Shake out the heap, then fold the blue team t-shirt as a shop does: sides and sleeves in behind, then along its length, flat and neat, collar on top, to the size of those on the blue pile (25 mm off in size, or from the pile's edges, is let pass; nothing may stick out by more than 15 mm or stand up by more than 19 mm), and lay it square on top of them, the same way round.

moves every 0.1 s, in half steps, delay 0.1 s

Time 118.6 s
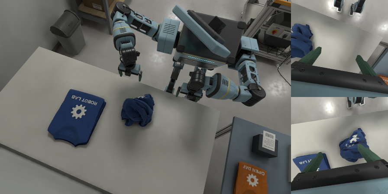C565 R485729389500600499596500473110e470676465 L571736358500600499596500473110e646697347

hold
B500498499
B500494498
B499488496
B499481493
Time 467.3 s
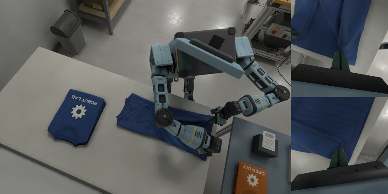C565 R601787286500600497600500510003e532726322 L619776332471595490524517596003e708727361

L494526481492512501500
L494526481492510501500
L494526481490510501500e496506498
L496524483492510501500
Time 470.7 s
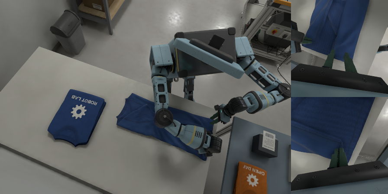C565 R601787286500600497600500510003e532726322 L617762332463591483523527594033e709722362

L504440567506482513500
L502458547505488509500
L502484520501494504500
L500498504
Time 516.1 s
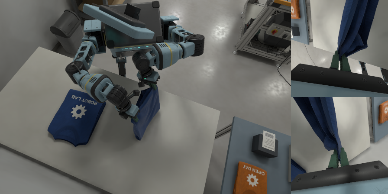C565 R495715317537590478578457454007e419693374 L521715363537590479421543544006e571672406

R505470493 L518472486
L505490495
hold
hold
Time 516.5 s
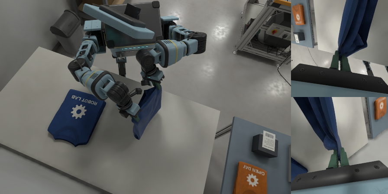C565 R496708315536590475575456450007e422689375 L525708360537590476424543549006e573670408

hold
hold
hold
hold
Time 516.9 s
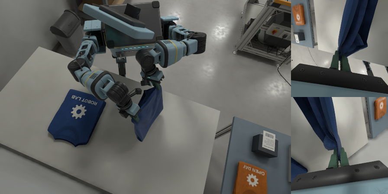C565 R496708315536590475575456450007e422689375 L525708360537590476424544548006e572670408

hold
hold
hold
hold
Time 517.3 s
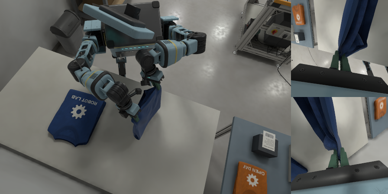C565 R496709315536590475575456450007e422689375 L525708360537590476424544548006e572670408

hold
hold
hold
hold
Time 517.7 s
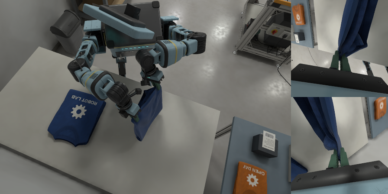C565 R496709315536590475575456450007e422689375 L525708360537590476424544548006e572670408

hold
hold
hold
hold
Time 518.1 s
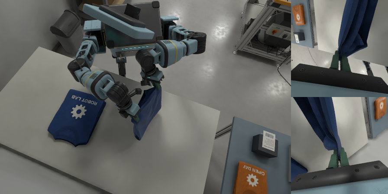C565 R496709315536590475575456450007e422689375 L525708360537590476424544548006e572670408

hold
hold
hold
hold
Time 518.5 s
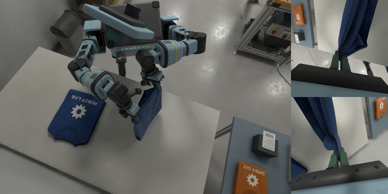C565 R496709315536590475575456450007e422689375 L525708360537590476424544548006e572670408

hold
hold
hold
hold
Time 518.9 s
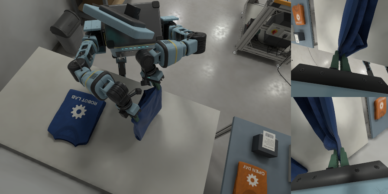C565 R496709315536590475575456450007e422689375 L525708360537590476424544548006e572670408

hold
R493498507500508500500 L502498500500508498500
R488498515500514498500 L506498499498514498500
R486496518498516498500 L506498499498516500500
R486498518498516500500 L504498500500514500500
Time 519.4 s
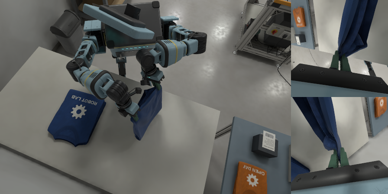C565 R495708317535590474572456446007e420689375 L526708360536590474427545552006e574670408

R486498518500514500500 L506498499500514498500
R486500518500514498500 L506498499498516498500
R486500518498516498500 L506498499498516500500
R486498518498516498500 L506498499500514500500
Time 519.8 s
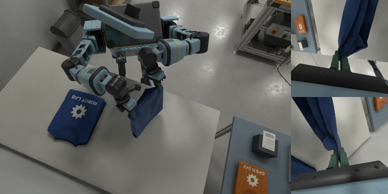C565 R491708320533589469565455439007e414688376 L527708360534589470434545559006e577671409

R486496518500514498500 L506498499500514498500
R486498518500514498500e479490507 L504498499498516498500
R486498518498516500500e479488509 L504498500498516500500
R486498518498516500500 L506498501500514500500
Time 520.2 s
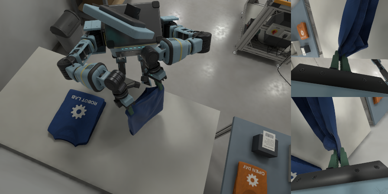C565 R488708324530589465557454432007e409687377 L528708359531589465441546566006e580671410

R486498518500514498500 L506498499500514498500e513496510
R485498520500514498500 L504498499500516498500
R486498533502518500500 L503498504500518500500
R486498545502520502500 L504498513502520502500
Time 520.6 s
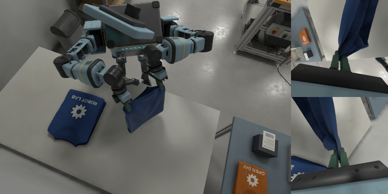C565 R485707329526588461549453427007e405686379 L529707359527588462449547572006e583671412

R488500549504522502500 L504500515504522502500
R486500549504522500500 L502500514504522502500
R486500549504522500500 L501500512504520500500
R486500551504522500500 L503500512504520500500
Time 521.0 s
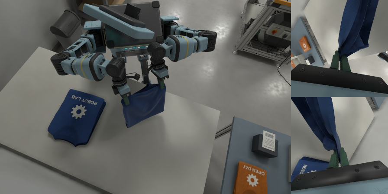C565 R482707339519589459538455419007e402683381 L530707362520589460461545580006e588673414

R488498551504522500500 L502500514504522502500
R488498551504522502500e497478512 L502498514504522502500
R488500551504520502500e497478512 L502500514504520500500
R488500549504520500500e499482510 L502500516504520500500
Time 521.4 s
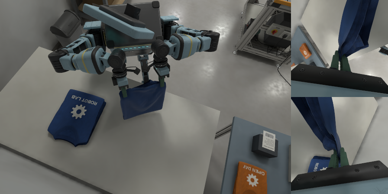C565 R480707350512590459524457413007e400680383 L530707365513591460474542587006e593675415

R488502545508514501500 L499500524506514503500
R493502543510506501500 L496502532510506503500
R493502541510502501500 L493502537512502501500
R493502541512502501500 L493502537510502501500
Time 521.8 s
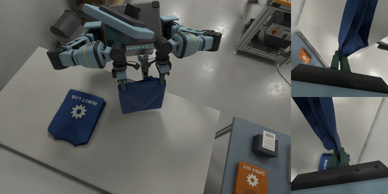C565 R477707360507592462516462409007e399677385 L530707370507593463482538591006e596676417

R493502543512504501500 L495502538510502501500
R495502544510504503500 L495502538512502501500
R493502541510502503500 L493502537512502501500
R493502537510502501500 L494502535510502501500e503494506
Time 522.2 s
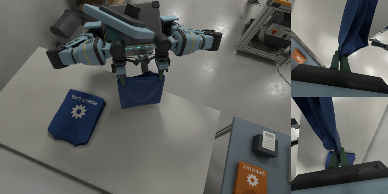C565 R476708369505595469514469406007e399676385 L529708378506595470483530594006e596676418

R495502524508502501500 L497502522
L499500508
hold
hold
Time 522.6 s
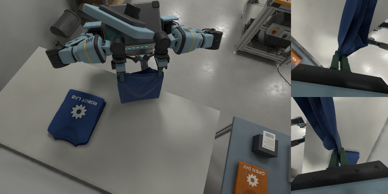C565 R475708374503597474514474404007e399676386 L528708383505596474484526595006e597675418

hold
hold
B499497495
B498491487
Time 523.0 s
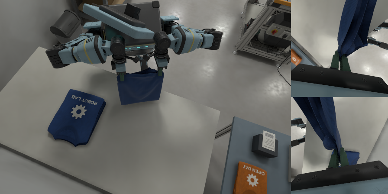C565 R475708374503597474514474404007e399676385 L528708383505597474484526595006e596675418

B496485478
B495479471
B493474464
B492471458
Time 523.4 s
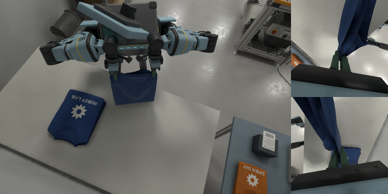C565 R463708375502597474508474404007e388676391 L516708381503597474489526596006e587675412

B491468454
B490466451
B489465449
B490465449
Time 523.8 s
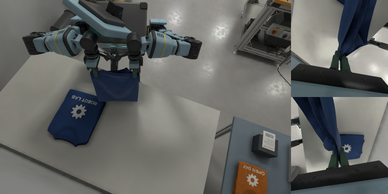C565 R434708381498597474495474403007e362676407 L488708379500597474502526597006e562675401

B490466451
B491468454
B492471458
B493475463
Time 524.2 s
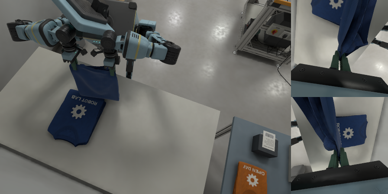C565 R405708392495597475481474405007e337676428 L458708383496597474516526595006e534675393

B494481471
B496486478
B498491487
hold
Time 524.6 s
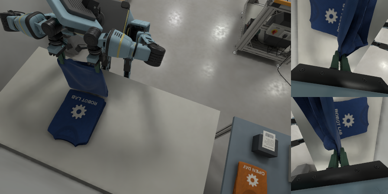C565 R387708401492597475472474407007e324676444 L439708387494597475525526593006e516675390

hold
hold
hold
hold
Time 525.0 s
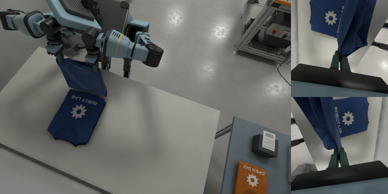C565 R386708402492597476472474408007e322676445 L438708387493597475526526593006e515675390

hold
hold
hold
hold
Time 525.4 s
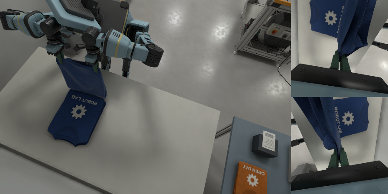C565 R386708402492597476472474408007e322676445 L438708387493597475526526593006e515675390

hold
hold
hold
hold
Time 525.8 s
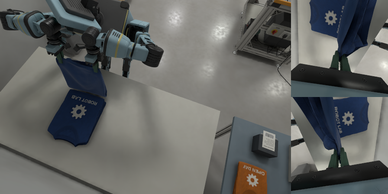C565 R386708402492597476472474408007e322676445 L438708387493597475526526593006e515675390

hold
hold
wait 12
R498508502504502499500 L498508502504500499500
R495516505508502497500 L496516501508502497500
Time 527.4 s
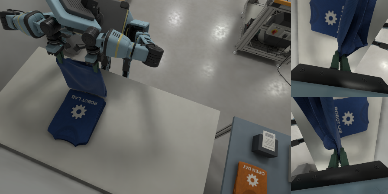C565 R386708402492597476472474408007e322676445 L438708387493597475526526593006e515675390

R493520505511502495500 L494520501510502497500
R495518505511502495500 L494518503510502497500
R495518505510502497500 L496518503510502497500
R495518505508502497500 L496520501510502497500
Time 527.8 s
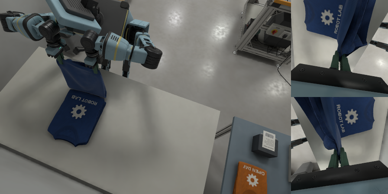C565 R385712403495598482470482406007e321679444 L437712387495598482527519594006e513677388

R496518498506500497500 L497518496
R495520491 L495518491
R496518487 L495518489
R497518488 L497518488
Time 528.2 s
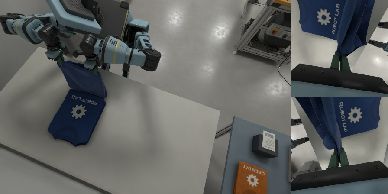C565 R384716403496599487469487406007e320682444 L436716387496599486528514595006e512680386

R497518488 L497518488
R496516487 L497518488
R497510494 L497510494
L498502498
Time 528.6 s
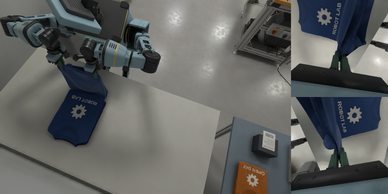C565 R383720400496599487469487406007e319684442 L435720384496599486528514595006e512682385

hold
hold
hold
hold
hold
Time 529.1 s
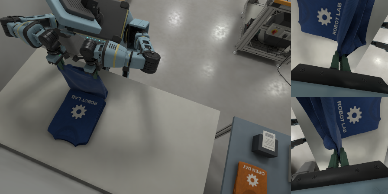C565 R383721400496599487469486406007e319684442 L435721384496599486528514595006e512683385

R502498498 L502500500
hold
L500500500502500500500
hold
L500498500
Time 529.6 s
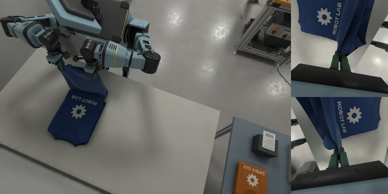C565 R383720399496599487469486406007e320684442 L435721384496599487528514595006e512683385

B504500500
B515500500
B531500500
R497504492 B544500500
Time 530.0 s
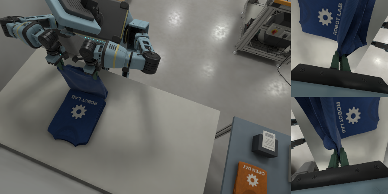C565 R383720397496599486469486406007e319684440 L434720381496599486528514595006e511683383

B548499500
B543499500
B530500500
B513500500
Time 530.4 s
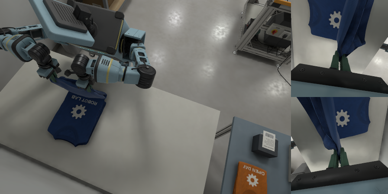C565 R376721376496599487469487406007e313684422 L428721360496599487528513595006e506683365

hold
L503496508498500500500
hold
L499502496
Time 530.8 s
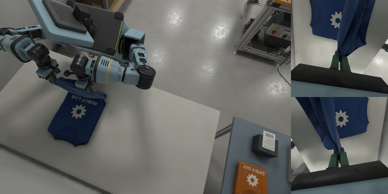C565 R376720377496599487469486406007e312684419 L428720361496599486528514595006e505683362

hold
hold
hold
hold
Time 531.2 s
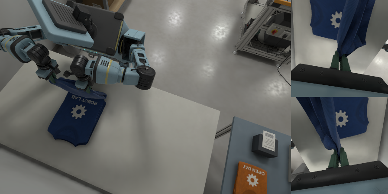C565 R376720376496599487469486406007e312684419 L428720360496599486528514595006e505683362

hold
hold
hold
R494516483502500498500 L494516483504500499500
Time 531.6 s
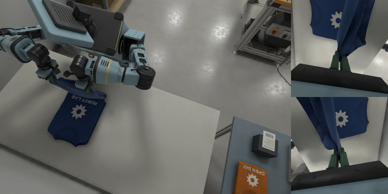C565 R376720376496599487469486406007e312684419 L428720360496599486528514595006e505683362

R490534465506500499500 L490534465506500499500
R487542454508500499500 L487542454508500499500
R487540456508500497500 L487540456508500499500
R487538458506500497500 L487538460506500499500
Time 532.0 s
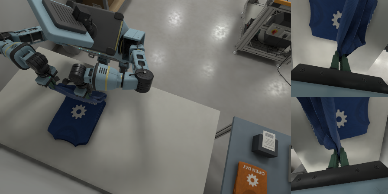C565 R374727368497600491470491405007e313688416 L426727353497600492528509596006e503687360

R487538458506500499500 L487540460506500497500
R487540458506500499500 L487542456508500497500
R487544456508500497500 L487546454508500497500
R485546456508502497500 L487546456508500499500
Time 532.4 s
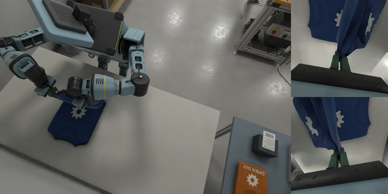C565 R371736359499600497469497405007e315694412 L423736343499600498528503596006e499693357

R487546456508500497500 L485546458508502499500
R487546456508500497500 L487546456508500497500
R487546458508500497500 L487546458508500497500
R487546462508500497500 L487548460508500497500
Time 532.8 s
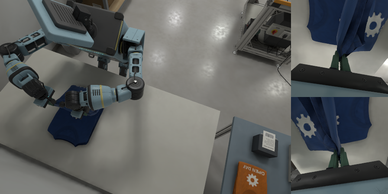C565 R368746350501600504469504405007e318700407 L420746334501600504528496596006e493699355

R488548464508500497500 L488550464508500497500
R490550467510500497500 L490550467508500497500
R490550467510500497500 L490548467508500497500
R490548467508500497500 L490550469510500497500
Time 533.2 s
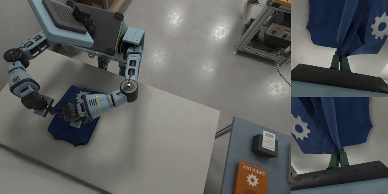C565 R366757342504599512470512405007e323706402 L418757326504599511528488595006e486706354

R490548469508500497500 L490550469510500497500
R491544471508500497500 L491546473508500497500
R493540475508500499500 L493542477508500499500
R493540477508500499500 L493540477508500499500
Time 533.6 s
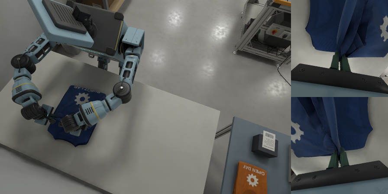C565 R364767336506598519470520407007e331712398 L416767320506598519528480594006e476712354

R493536479508500499500 L493536479506500497500
R496522487504500499500 L496522487
R499506494
L500500500500500500500
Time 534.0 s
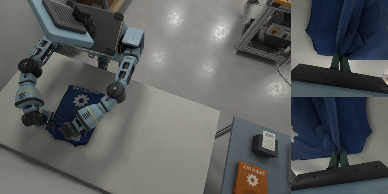C565 R363773332507597523470524408007e339717394 L414773316507597523527476593006e467717356

L500500500
hold
R500500500
hold
hold
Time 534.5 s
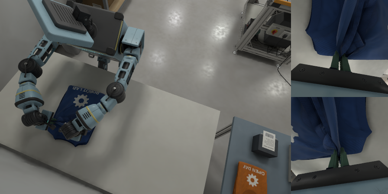C565 R363773332507597523470524408007e339717394 L414773316507597523527476593006e467717356

hold
hold
hold
L500500502
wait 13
R497502494 L497502494
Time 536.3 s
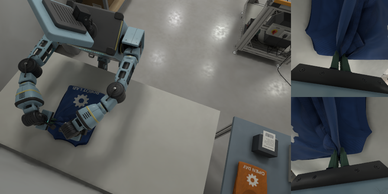C565 R363773332507597523470524408007e339717394 L414773317507597523527476593006e467717356

R496504487 L496504485498500502500
R496506483498500502500 L494506483
R494506483 L496506483
R494506485498500500500 L494506485498500500500
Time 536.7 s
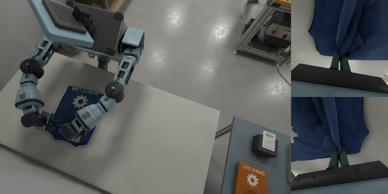C565 R362774330507597522470523407007e342717393 L414774314506597522528477593006e464717357

R494506485496500500500 L494506483496500500500
R496504483496500501500 L494506483
R496504483 L496506485498500502500
R497504490 L497504492498500502500
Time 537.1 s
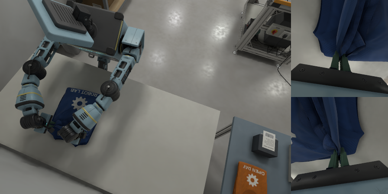C565 R361775327507598520470521407007e346718392 L413775311506598521527478594006e457718360

hold
L500500498
hold
hold
hold
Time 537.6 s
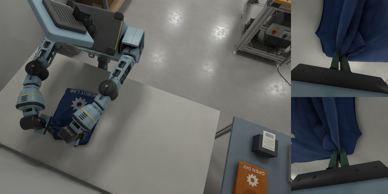C565 R361775326506598520470521407007e349718391 L412776310506598520528479594006e455718360

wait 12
R499502494494500501500 L499502494494500501500
R497504490490500503510 L497504492490500503511
R495504489490500503500 L497504490490500503500
R497506490489500505500 L496504487490500503500
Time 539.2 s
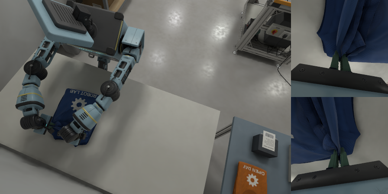C565 R361776325505599516470517406014e346718392 L412776309505599516528483595013e459718359

R494504481485500504500 L494504481485500504500
R491502473481500506500 L491502475481502506500
R492502469479500506500 L490502471481500508500
R490502469481500506500 L490502467481500506500
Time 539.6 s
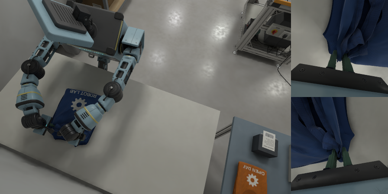C565 R359776321502600506469506405017e343717393 L411776305502600506528494596017e463717358

R490502465483500506500 L490502465481500506500
R489500462485500504500 L489502462483500504500
R489500460485500504500 L489502460485500504500
R488496464485500504503 L488498464487500504503
